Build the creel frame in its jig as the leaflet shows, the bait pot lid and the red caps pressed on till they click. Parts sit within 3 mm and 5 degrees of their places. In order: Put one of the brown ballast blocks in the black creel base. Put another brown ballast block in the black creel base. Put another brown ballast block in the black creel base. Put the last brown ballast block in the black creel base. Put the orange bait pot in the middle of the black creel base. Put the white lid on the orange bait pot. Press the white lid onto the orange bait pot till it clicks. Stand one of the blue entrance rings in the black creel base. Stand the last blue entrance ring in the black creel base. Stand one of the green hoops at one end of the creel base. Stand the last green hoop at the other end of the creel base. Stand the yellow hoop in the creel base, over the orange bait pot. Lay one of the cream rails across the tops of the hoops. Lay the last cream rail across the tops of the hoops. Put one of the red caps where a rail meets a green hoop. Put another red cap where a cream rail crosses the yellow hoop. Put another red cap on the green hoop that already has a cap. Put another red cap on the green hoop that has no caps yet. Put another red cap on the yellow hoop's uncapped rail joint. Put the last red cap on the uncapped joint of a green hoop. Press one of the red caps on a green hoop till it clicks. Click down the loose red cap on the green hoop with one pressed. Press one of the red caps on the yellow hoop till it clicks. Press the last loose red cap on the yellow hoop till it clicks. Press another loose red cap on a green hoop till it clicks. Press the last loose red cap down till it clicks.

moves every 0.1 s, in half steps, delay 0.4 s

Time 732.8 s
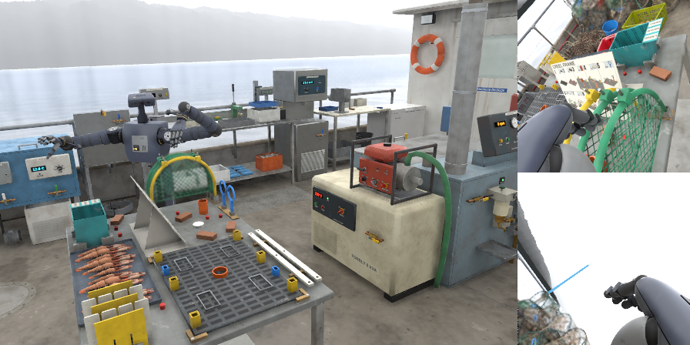C517 R188621782473548416518417447096t515488623i521606624m504606625r487607622l472604602e159637905 L377618793501600500527500596096t515512623i521394624m504394625r487393622l472396602e425614868

R492512507504504492500
R496504501501502497500
R500500500
hold
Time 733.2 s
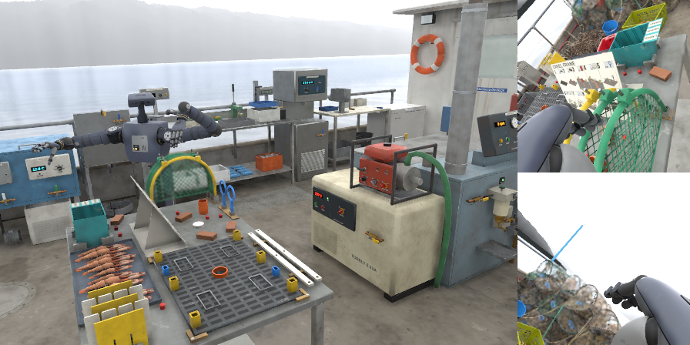C517 R180632787478562425487422439096t515488623i521606624m504606625r487607622l472604602e158637910 L377618793501600500527500596096t515512623i521394624m504394625r487393622l472396602e425614868

hold
hold
Ri501500500r500495501
Rm501500500r500472499l501485506
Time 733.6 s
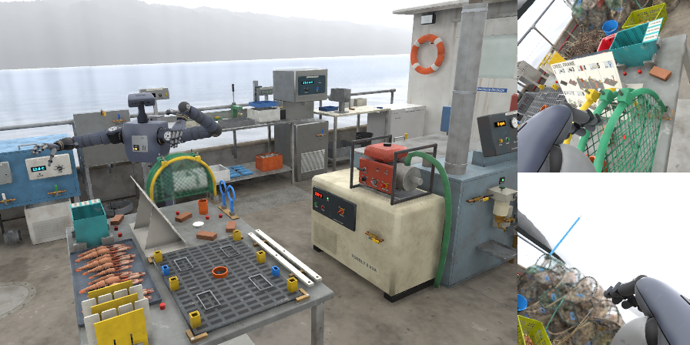C517 R179633788479564426482423438096t515488623i521606624m504606625r487607622l472604602e158637910 L377618793501600500527500596096t515512623i521394624m504394625r487393622l472396602e425614868

Ri502500500m502500500r501440477l505454502
Rr502442452l507437477
Rr505467448l506454454
Rr502492472l504483460
Rl501500478
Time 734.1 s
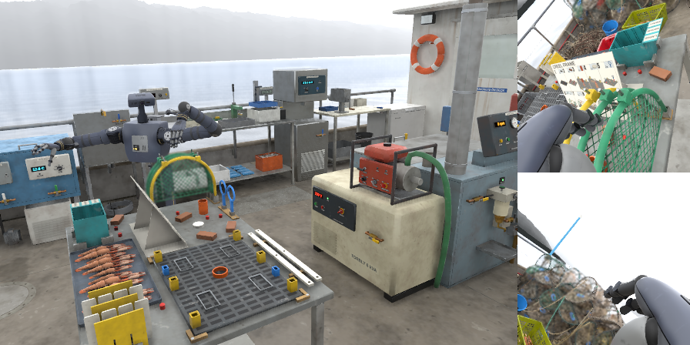C517 R179633788479564426483423438096t515488623i522606624m505606625r487587622l473595607e158637910 L377618793501600500527500596096t515512623i521394624m504394625r487393622l472396602e425614868

Rr500500498l500501494
R500498500r500501496l500500497 L500498500
R500488500e500488500 L500488500e500488500
R500474500r500500498e500474500 L500474500e500476500
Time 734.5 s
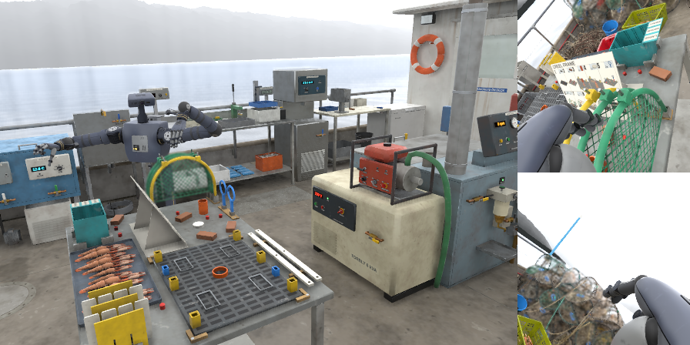C517 R179633788479564426483423438096t515488623i523606624m506606625r490539570l478539564e158637910 L377618793501600500527500596096t515512623i521394624m504394625r487393622l472396602e425614868

R500460500r500500499e500464500 L501460502e500460500
R501450502e500456500 L501450502e499448503
R501448502e500454500 L498448501e499446503
R500456500e500456500 L498456501e500454500
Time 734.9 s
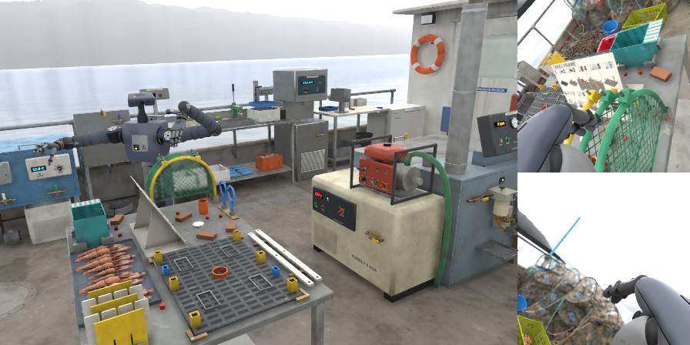C517 R179631788479564426483423438096t515488623i523606624m506606625r490540567l478539560e158637910 L377616792501600500527500596096t515512623i521394624m504394625r487393622l472396602e425612868

R499458498e500456500 L500458500e500458500
R500458500e500456500 L502456499e500458500
R500458500e501460502 L500458500e500460500
R500458500e500458500 L500458500e500460500
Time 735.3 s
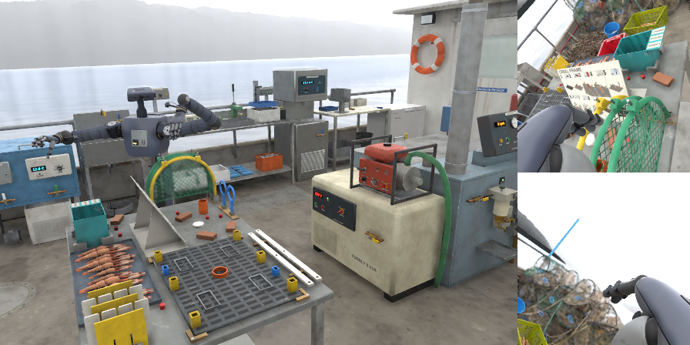C517 R179621788479564426483423438096t515488623i523606624m506606625r490540566l478539560e158627910 L377606793501600500527500596096t515512623i521394624m504394625r487393622l472396602e425602868

R500460500e500460500 L500462500e500462500
R498462501e501462502 L500462500e500462500
R500466500e501462502 L500468500e501470497
R500478500e499470503 L500480500e502484495
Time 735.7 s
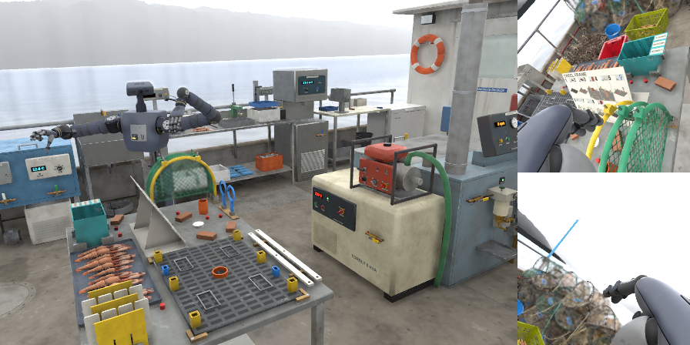C517 R179611788479564426483423438096t515488623i523606624m506606625r490540566l478539560e158618910 L377596793501600500527500596096t515512623i521394624m504394625r487393622l472396602e425593868

hold
hold
R500500500
hold
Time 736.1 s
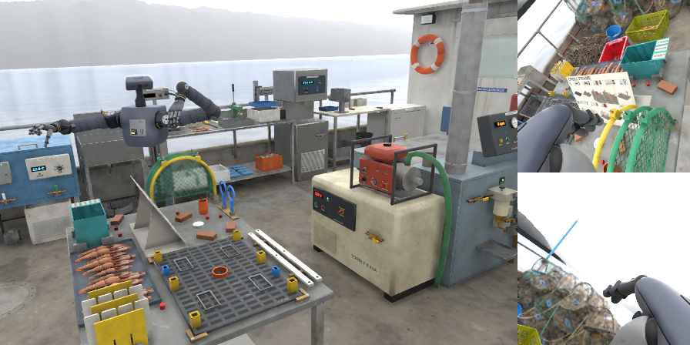C517 R179603788479564426483423438096t515488623i523606624m506606625r490540566l478539560e158609910 L377589793501600500527500596096t515512623i521394624m504394625r487393622l472396602e425585868

hold
B500500502
B500500508
B500500519
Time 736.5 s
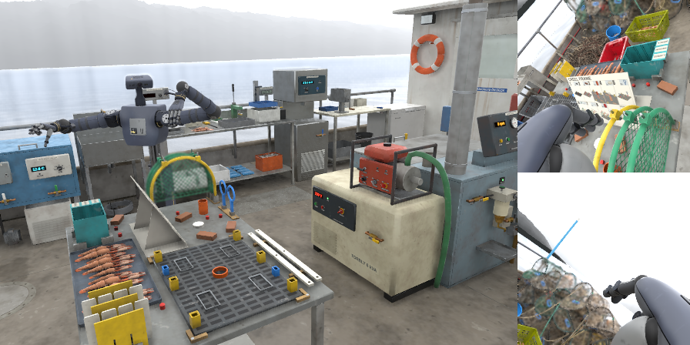C517 R179604788479564426483423438096t515488623i523606624m506606625r490540566l478539560e158608910 L377589792501600500527500596096t515512623i521394624m504394625r487393622l472396602e425584868

B500500532
R504498499 L505500502 B500500543
R506498498 L505500502 B500500552
B500500560
B500500567
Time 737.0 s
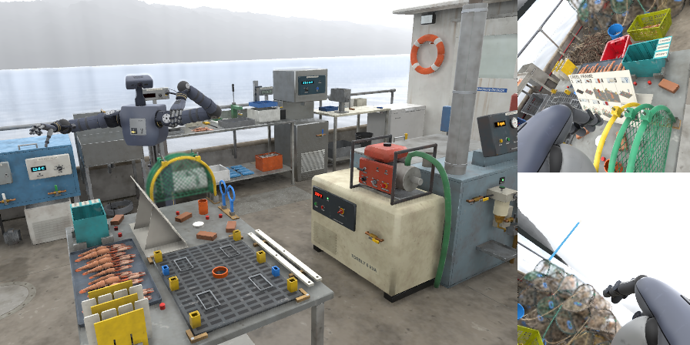C517 R182604785481564426484423438096t515488623i523606624m506606625r490540566l478539560e158608907 L380588795501600500525500597096t515512623i521394624m504394625r487393622l472396602e427584871

R500500500 L501498502 B500500572
R503500501500498500500 B500500576
R503498501 B500500578
R501498502500500500500 B500500578
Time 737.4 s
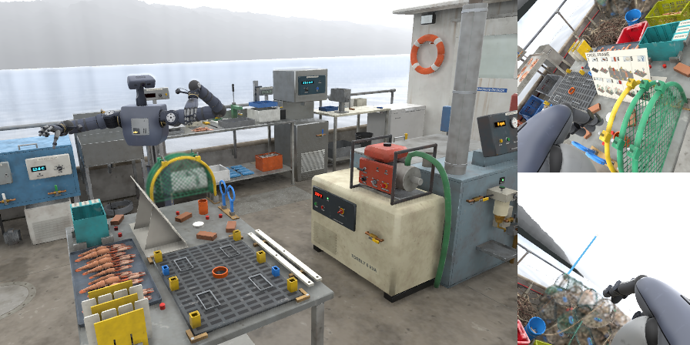C517 R205603769492564424494423436096t515488623i523606624m506606625r490540566l478539560e162608885 L399589809501600500510500600096t515512623i521394624m504394625r487393622l472396602e433585891

L501500502 B500500576
B500500573
B500500569
B500500562
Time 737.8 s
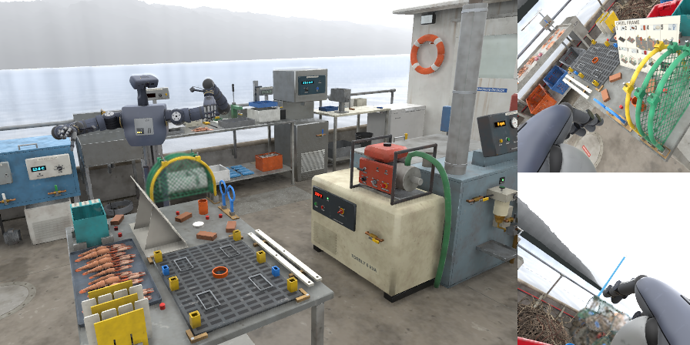C517 R243604752510564424509423436096t515488623i523606624m506606625r490540566l478539560e174608856 L422588835501600500487500599096t515512623i521394624m504394625r487393622l472396602e437585923

B500500554
R497500499 L497498499 B500500544
R496500499 L497498497 B500500534
B500500523
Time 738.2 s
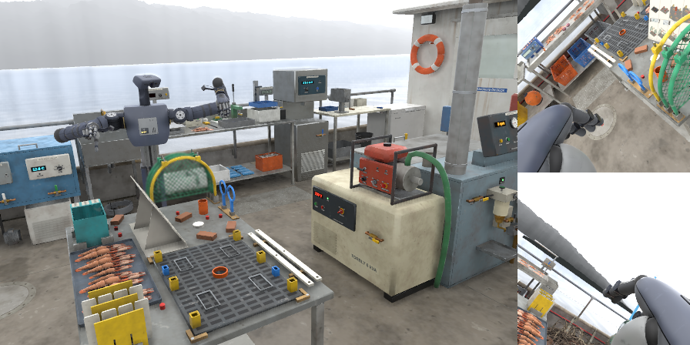C517 R282603744527564428523423440096t515488623i523606624m506606625r490540566l478539560e193608830 L439588865500600500465500594096t515512623i521394624m504394625r487393622l472396602e434585953

R496500499 B500500512
R496500499 L499500496
hold
hold
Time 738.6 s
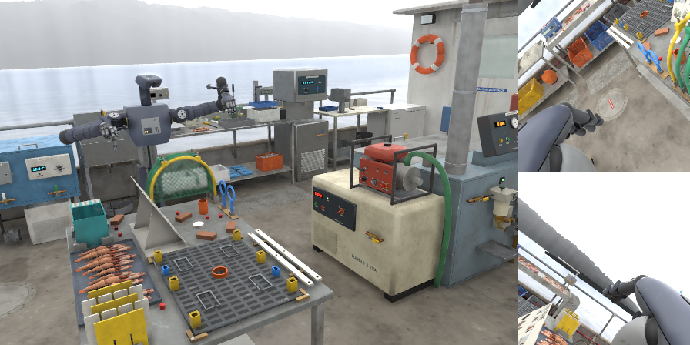C517 R307603744536564433531423444096t515488623i523606624m506606625r490540566l478539560e206608816 L446588885500600500452500588096t515512623i521394624m504394625r487393622l472396602e428585972

hold
hold
R498524494506504504500
R497550486513508506500
